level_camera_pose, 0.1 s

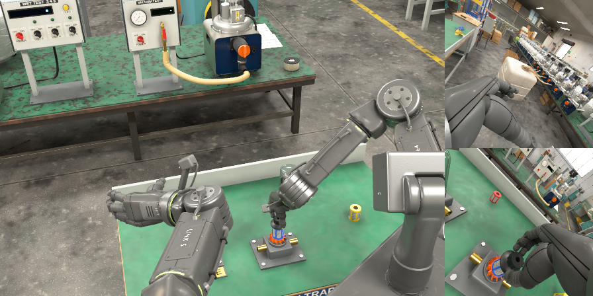R 118 934 997, 2 100 -1, -25 1 97, 34, tips 13 16 104, 20 63 106, 5 62 105, -8 33 52, -18 33 46. L -182 612 746, -27 34 90, 95 -8 32, 81, tips 13 10 103, 18 -89 104, 3 -89 105, -11 -90 102, -24 -88 86. Base. Camera 1058, -2 57 82, 100 3 0
R529733499502600499475501597034t500500500i500500500m500500500r500500500l500500500 L455653437473534590595492532081t500500500i500500500m500500500r500500500l500500500 B500500500

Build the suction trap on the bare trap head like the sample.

R530733500500600499425501566035i500499500r500501503
